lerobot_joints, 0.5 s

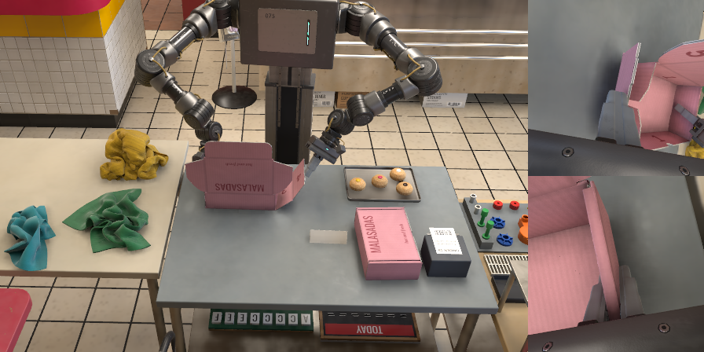R joints 77 34 -113 100 -46 -37 -37, 556 -229 808, 43 3 -90, 8 -100 0, 9. L joints 82 39 -117 115 -18 -32 -24, 526 119 892, 47 -48 -74, 7 -81 58, 0. Torso joints 781. Camera 2071 164 2092, -78 -10 -62, -13 99 0
{"right_j1.pos": 77.3, "right_j2.pos": 33.9, "right_j3.pos": -113.4, "right_j4.pos": 100.2, "right_j5.pos": -46.0, "right_j6.pos": -37.0, "right_j7.pos": -37.2, "right_grip.pos": 8, "left_j1.pos": 82.0, "left_j2.pos": 38.7, "left_j3.pos": -117.4, "left_j4.pos": 115.1, "left_j5.pos": -17.8, "left_j6.pos": -32.0, "left_j7.pos": -24.1, "left_grip.pos": 0, "t1.pos": 780.7}

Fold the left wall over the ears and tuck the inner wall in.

{"right_j1.pos": 76.5, "right_j2.pos": 33.8, "right_j3.pos": -113.6, "right_j4.pos": 99.0, "right_j5.pos": -44.6, "right_j6.pos": -36.5, "right_j7.pos": -38.4, "right_grip.pos": 0, "left_j1.pos": 83.4, "left_j2.pos": 32.6, "left_j3.pos": -115.3, "left_j4.pos": 114.3, "left_j5.pos": -22.5, "left_j6.pos": -34.4, "left_j7.pos": -17.3, "left_grip.pos": 36, "t1.pos": 780.0}
